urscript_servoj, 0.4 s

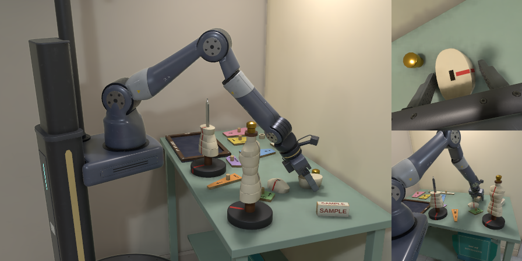R joints 46 66 72 39 15 127, 526 -436 17, 46 -25 -85, -48 -88 0, 77. Torso joints 487. Base. Camera -508 -1314 638, 52 79 -31, 83 -56 -2
servoj([0.8087, 1.1550, 1.2503, 0.6833, 0.2560, 2.2132])
rq_move(76)
set_torso([0.487])
set_base([0.000, 0.000, 0.0000])

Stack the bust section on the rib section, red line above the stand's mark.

servoj([0.8074, 1.1548, 1.2489, 0.6757, 0.2575, 2.2219])
rq_move(137)
